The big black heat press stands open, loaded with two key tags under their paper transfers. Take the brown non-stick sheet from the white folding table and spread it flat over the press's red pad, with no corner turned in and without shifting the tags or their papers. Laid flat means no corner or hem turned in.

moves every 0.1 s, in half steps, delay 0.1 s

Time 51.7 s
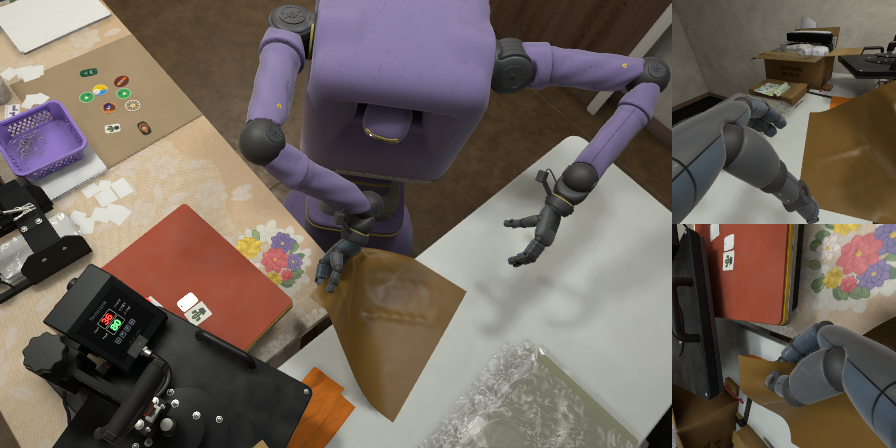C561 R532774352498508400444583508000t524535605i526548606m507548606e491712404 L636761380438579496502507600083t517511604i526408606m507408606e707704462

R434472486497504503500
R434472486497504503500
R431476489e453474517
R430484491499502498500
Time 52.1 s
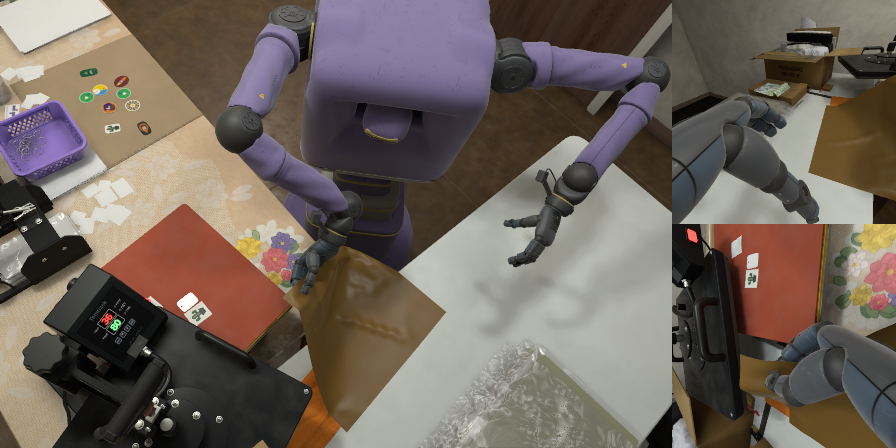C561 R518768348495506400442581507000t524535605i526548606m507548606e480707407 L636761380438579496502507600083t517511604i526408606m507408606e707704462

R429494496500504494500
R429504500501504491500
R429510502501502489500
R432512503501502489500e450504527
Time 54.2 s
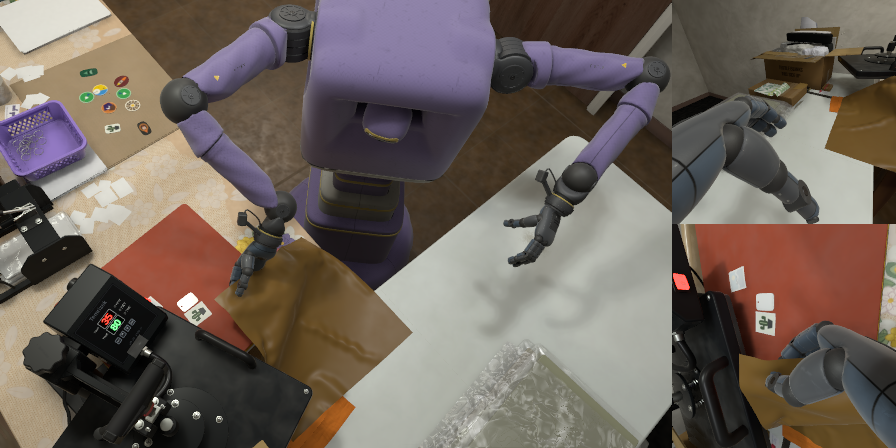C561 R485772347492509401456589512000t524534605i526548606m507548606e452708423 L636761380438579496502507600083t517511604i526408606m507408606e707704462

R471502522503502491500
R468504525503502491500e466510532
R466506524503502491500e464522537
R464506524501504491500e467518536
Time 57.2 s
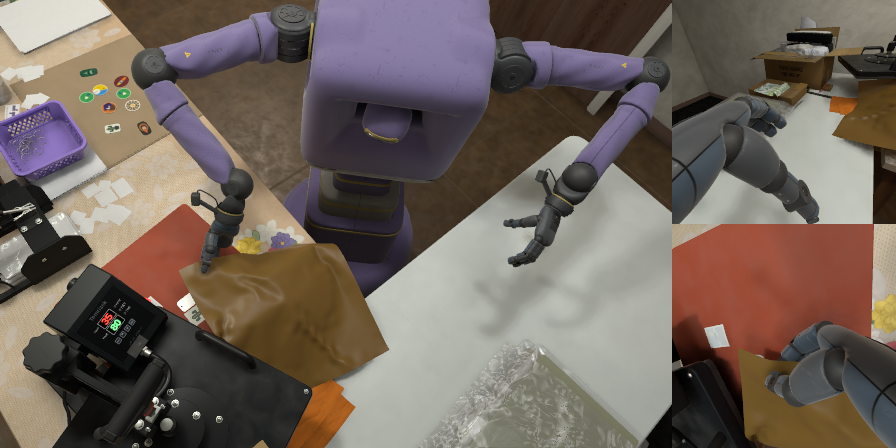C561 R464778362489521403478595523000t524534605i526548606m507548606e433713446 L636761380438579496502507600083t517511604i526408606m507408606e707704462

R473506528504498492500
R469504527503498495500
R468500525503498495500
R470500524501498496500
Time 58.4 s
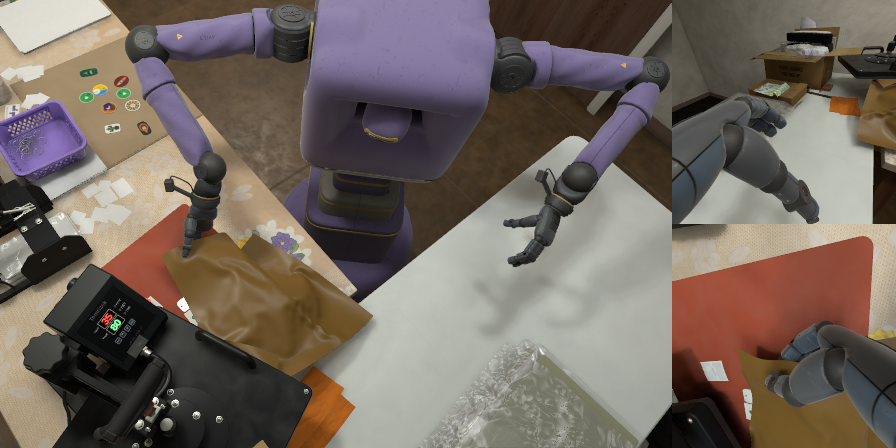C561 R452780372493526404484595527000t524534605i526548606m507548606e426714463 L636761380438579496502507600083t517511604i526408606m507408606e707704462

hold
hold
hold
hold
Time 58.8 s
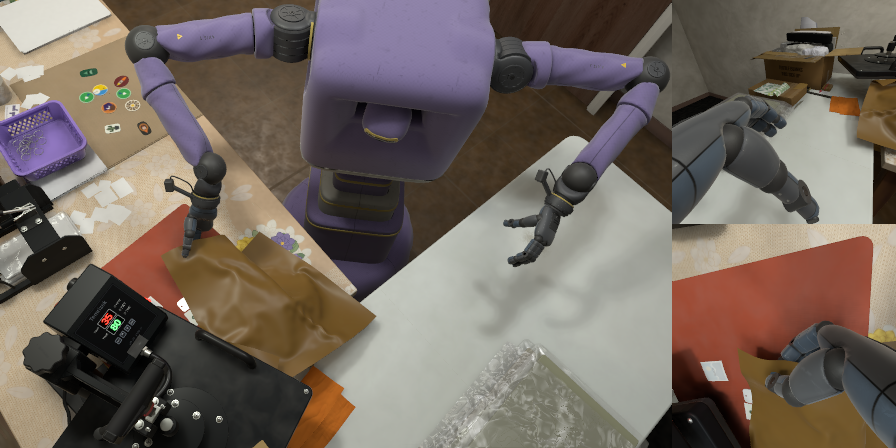C561 R452780372493526404484595527000t524534605i526548606m507548606e426714463 L636761380438579496502507600083t517511604i526408606m507408606e707704462

hold
hold
hold
R499498503
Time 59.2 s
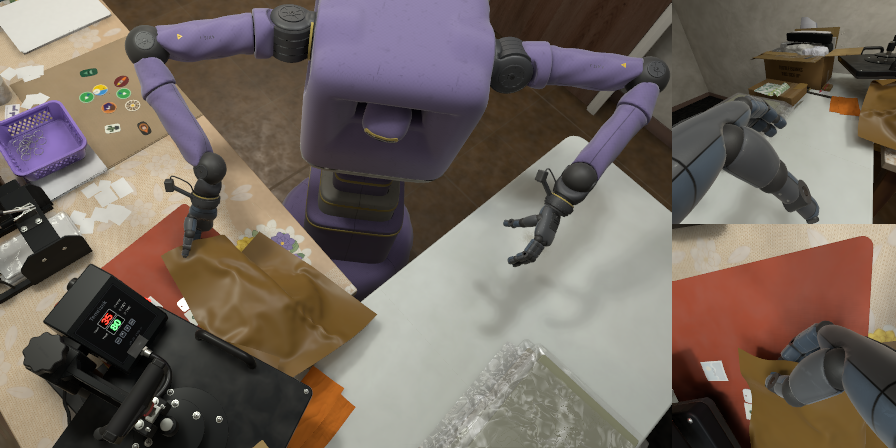C561 R452780372493526404484595527000t524534605i526548606m507548606e426714463 L636761380439579496502507600083t517511604i526408606m507408606e707704462

hold
hold
hold
hold
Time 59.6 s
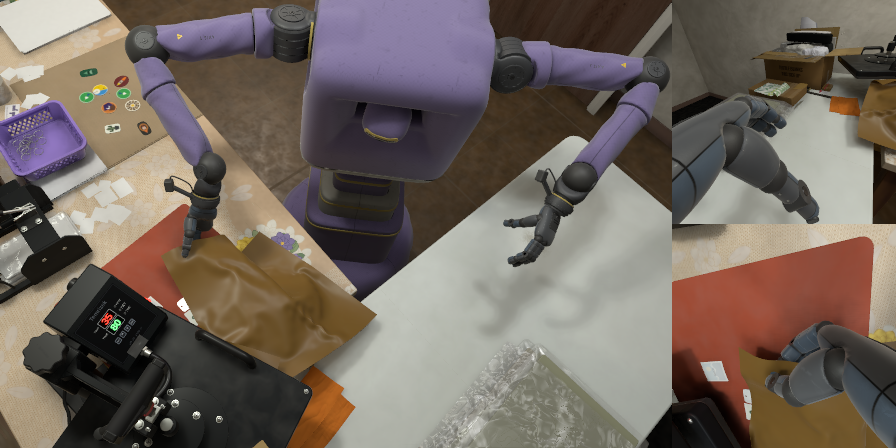C561 R452780372493526404484595527000t524534605i526548606m507548606e426714463 L636761380439579496502507600083t517511604i526408606m507408606e707704462

hold
hold
hold
hold
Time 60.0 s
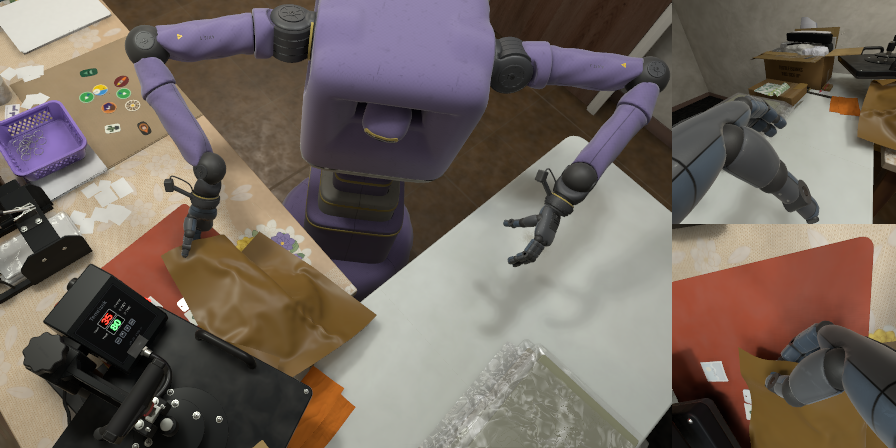C561 R452780372493526404484595527000t524534605i526548606m507548606e426714463 L636761380439579496502507600083t517511604i526408606m507408606e707704462

hold
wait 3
L494502502503498501500t500494502i500504500m500504500
L489506499506494504500t500485502i500512500m500512500
L482510495509490510500i500512500m500512500
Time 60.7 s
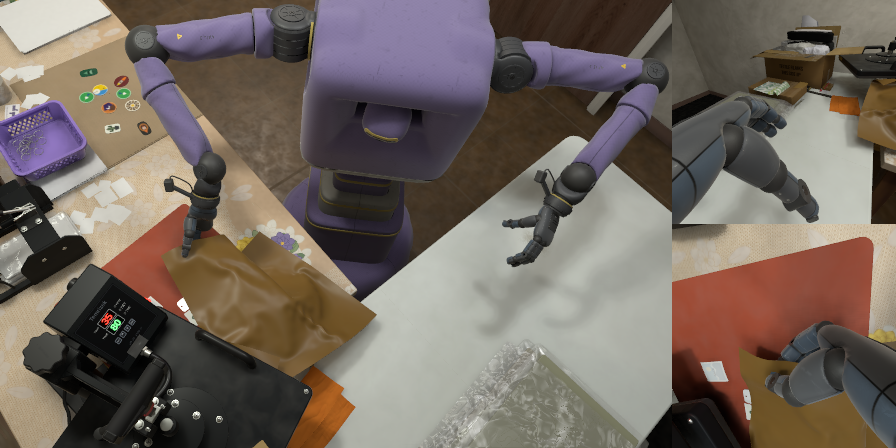C561 R452780372493526404484595527000t524534605i526548606m507548606e426714463 L635761380438578496501506600083t517508605i526410607m507410607e707705462

L475516495513484513500i500512500m500512500
L468520493516480516500i500512500m500512500
L464524493518478517500t499498498i500512500m500512500
L463524491519478519500t499494499i500505500m500505500
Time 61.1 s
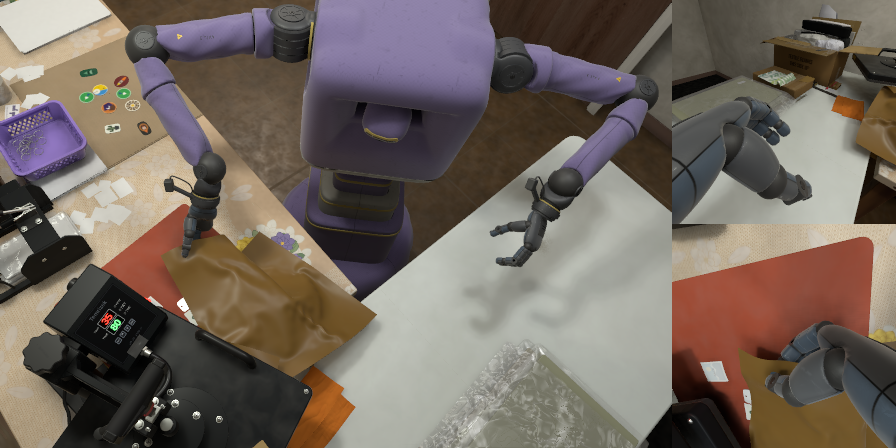C561 R452780372493526404484595527000t524534605i526548606m507548606e426714463 L628766378429571496486492599052t517495606i526428607m507428607e706719458

L463524489519478519500t500493500i500505500m500505500
L461526491519476519500t500498500m500502500
L461526491519476519500t500498500i500502500
L461526491519478519500i500502500m500501500
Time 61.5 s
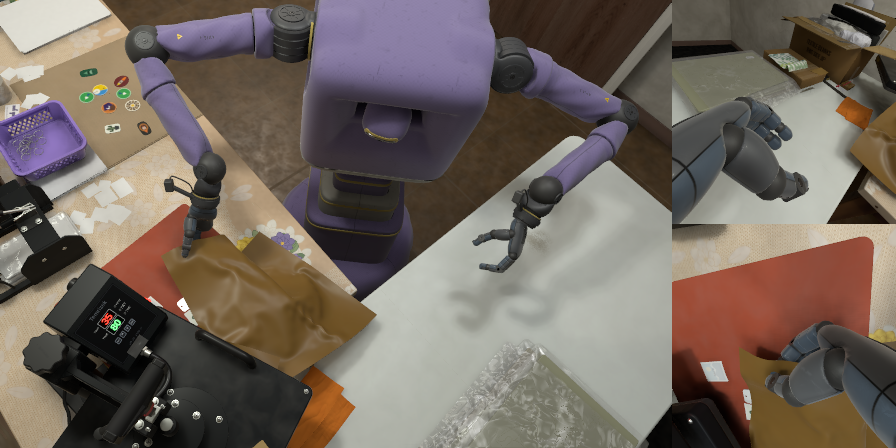C561 R452780372493526404484595527000t524534605i526548606m507548606e426714463 L619772375421560492472475593043t517490606i526432607m507432607e702735453

L461526491521478520500t500494499i500505499m500503499
L461526491521476520500t500499500i500502500m500501500
L461526491519476519500t500499500i500499500m500499500
L460526492519478519500
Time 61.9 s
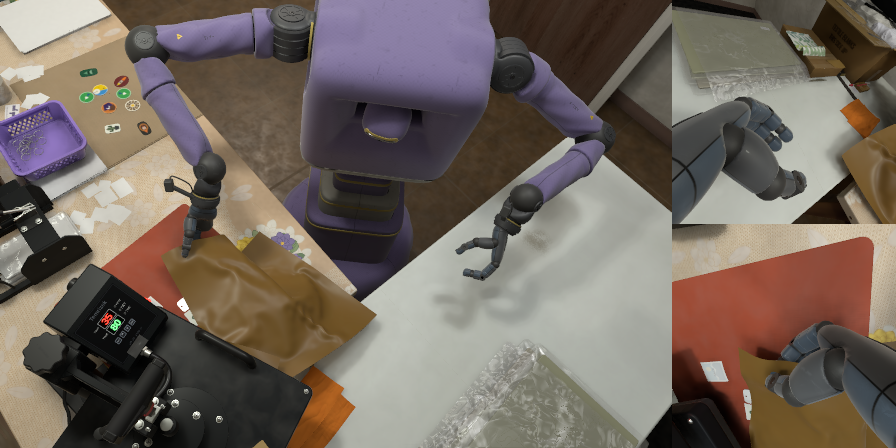C561 R452780372493526404484595527000t524534605i526548606m507548606e426714463 L611777373415551487463458583038t517487606i526434606m507434606e697747450

L460526492521478519500
L461526491521476519500
L461526491519476519500
L461526491519478519500
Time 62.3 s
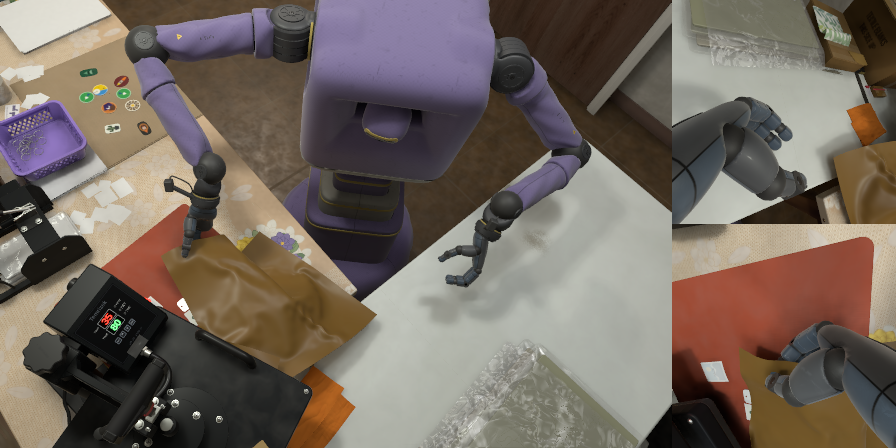C561 R452780372493526404484595527000t524534605i526548606m507548606e426714463 L602783370411541479457440568040t517487606i526432607m507432607e687760447

L461524491519478519500
L461524491519476519500
L460526492521476519500
L460526492521478519500
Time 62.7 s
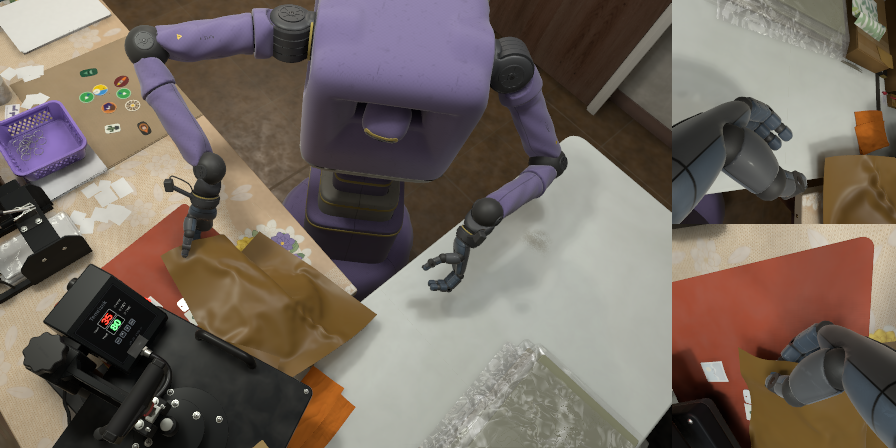C561 R452780372493526404484595527000t524534605i526548606m507548606e426714463 L593788368410531468456425550040t517487606i526432607m507432607e677770446

L461524491519478519500
L462526493519476519500
L460526494521476519500
L460524492521478519500
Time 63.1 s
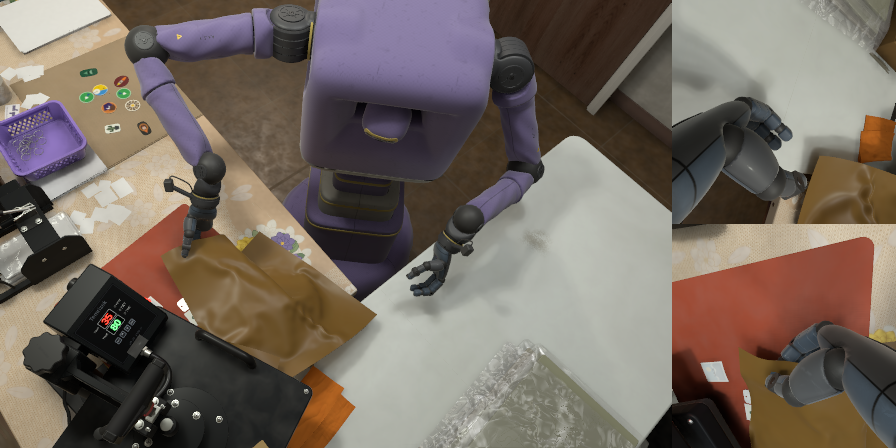C561 R452780372493526404484595527000t524534605i526548606m507548606e426714463 L584794365413524457461413530040t517487606i526432607m507432607e664778445

L461524490519478519500
L461524491519476519500
L464522493518478517500
L468518493515482514500
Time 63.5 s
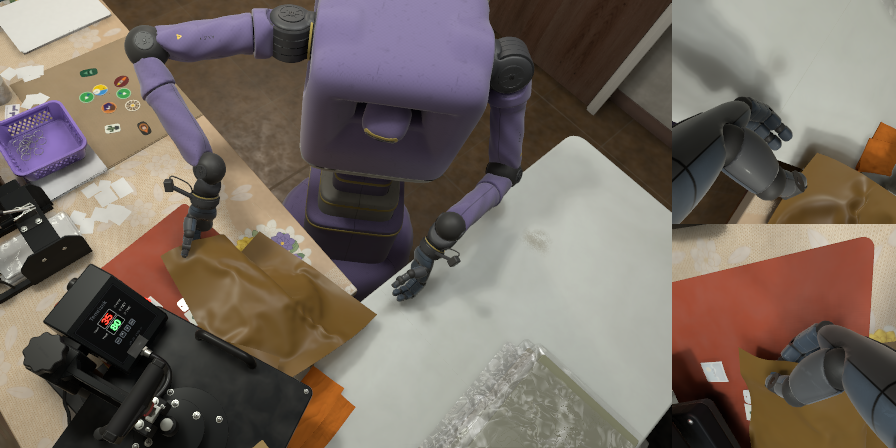C561 R452780372493526404484595527000t524534605i526548606m507548606e426714463 L575800363418519446471405510040t517487606i526432607m507432607e652784445

L475516495513484513500
L482510497509488510500
L489504499506494506500
L496502499
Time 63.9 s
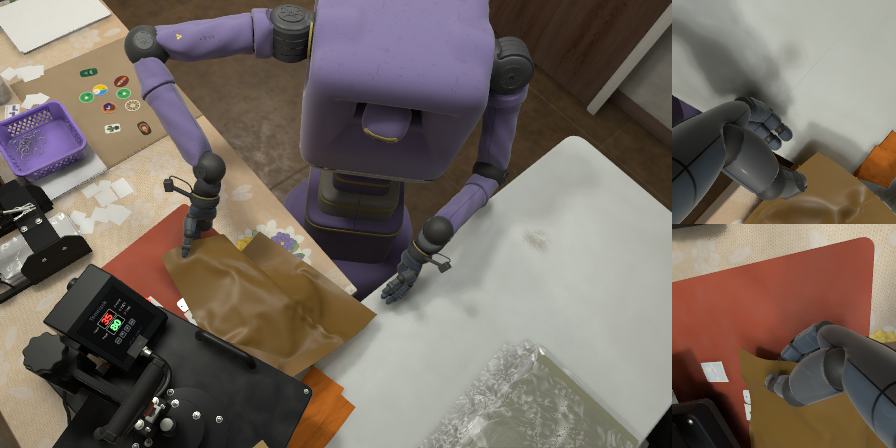C561 R452780372493526404484595527000t524534605i526548606m507548606e426714463 L570803361423518439479402498040t517487606i526432607m507432607e643786446

R503496501
hold
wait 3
L504496501
L506496500
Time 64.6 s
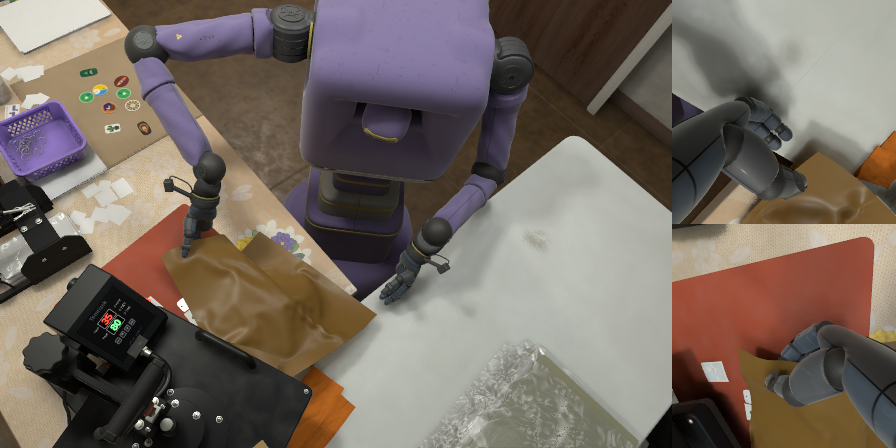C561 R452780372493526404484595527000t524534605i526548606m507548606e426714463 L569803361423518439479402498040t517487606i526432607m507432607e642786446

L504496501
hold
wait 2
L490500495501498502500
L479502486e483496480
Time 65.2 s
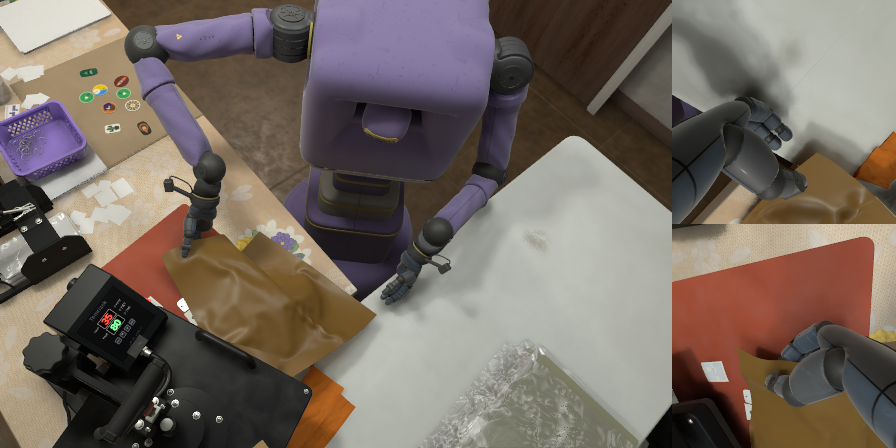C561 R452780372493526404484595527000t524534605i526548606m507548606e426714463 L570803361423518439479402498040t517487606i526432607m507432607e643786446

L470504480e487488466
L468504479e489484459
L470502478e491482459
L475502481e493482460
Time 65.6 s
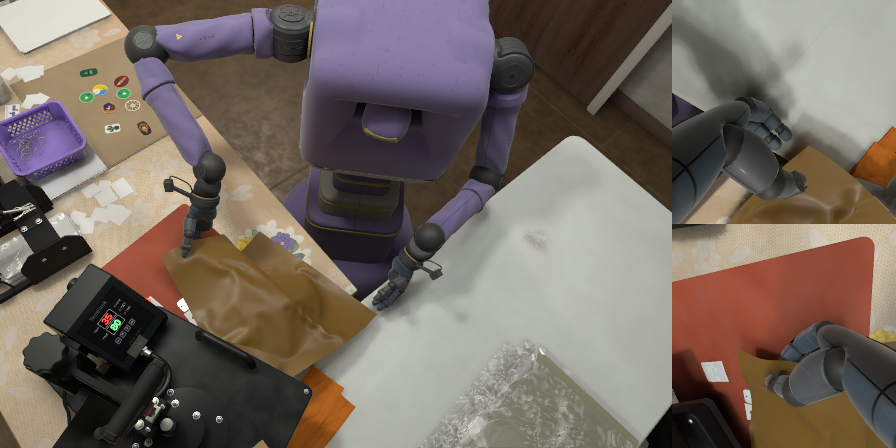C561 R452780372493526404484595527000t524534605i526548606m507548606e426714463 L564804357423517438480402498040t517487606i526432607m507432607e640784439

L477500482e494480462
L478500484500498500500e493480465
L480498483e490482470
L483496487e490486476
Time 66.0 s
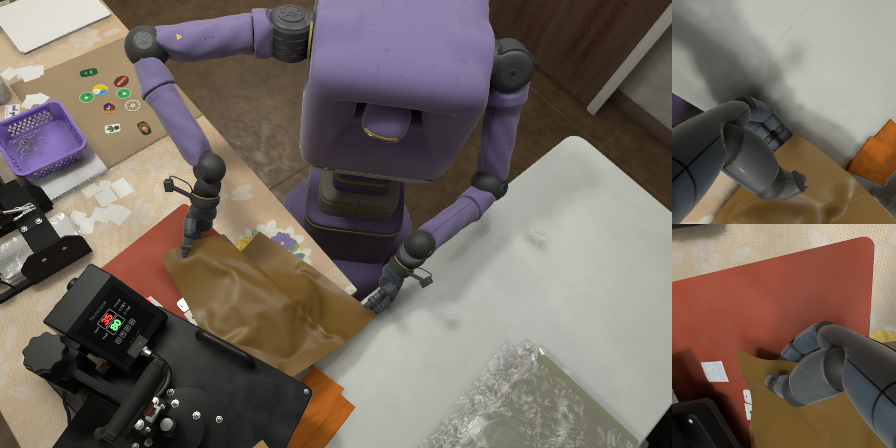C561 R452780372493526404484595527000t524534605i526548606m507548606e426714463 L557805352424517438480402497040t517487606i526432607m507432607e638779430

L492496494
hold
hold
Lt505494500i500504500m500504500
Lt504495501i500503501m500503501
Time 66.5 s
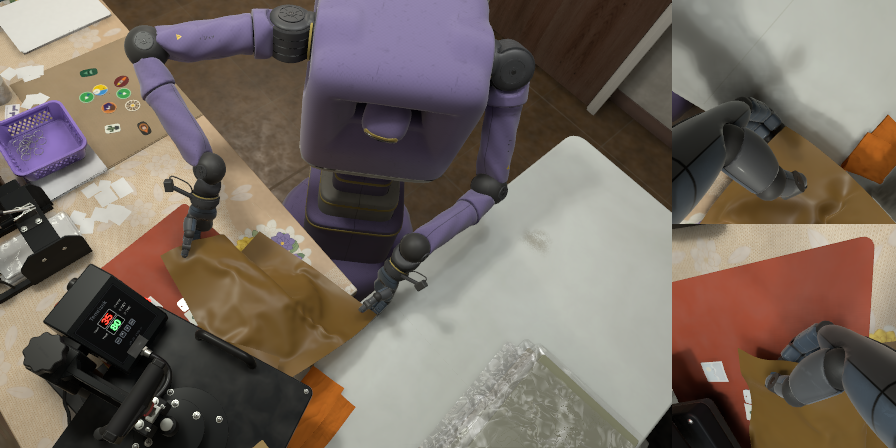C561 R452780372493526404484595527000t524534605i526548606m507548606e426715463 L555805350424517438480402497040t517487606i526432607m507432607e637778428

Lt504493500
Lt503492500i500503501m500503501
Lt502492499
Lt502492499i500504500m500504500
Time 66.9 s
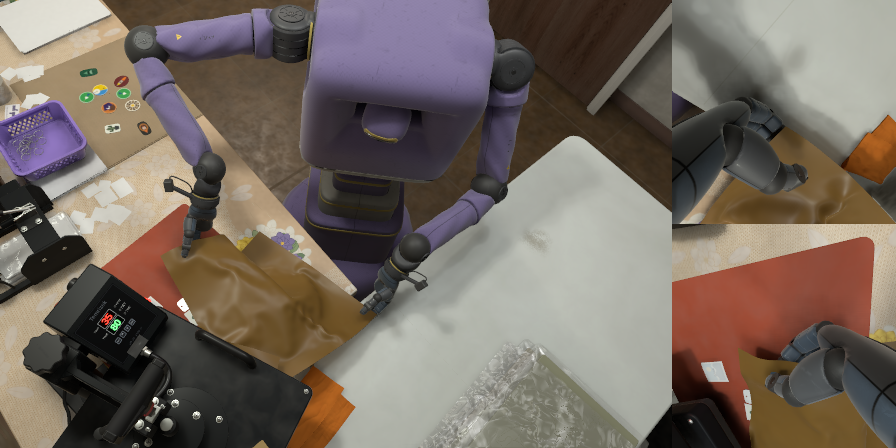C561 R452780372493526404484595527000t524534605i526548606m507548606e426715463 L555805350424517438480402497030t521480606i526435607m507435607e637778428

Lt501493499i500504500m500504500
Lt501494500i500504500m500504500
Lt501494500i500504500m500504500
Lt501494499i500504499m500504499
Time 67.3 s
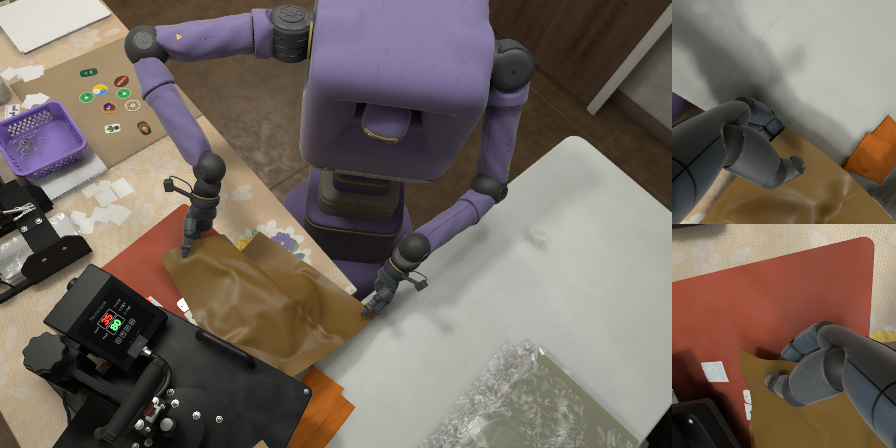C561 R452780372493526404484595527000t524534605i526548606m507548606e426715463 L555805350424517438480402497016t523472605i526440608m507440608e637778428

Lt501493498i500505499m500505499
Lt501493498i500504499m500504499
Li500504499m500504499
Li500504500m500504500
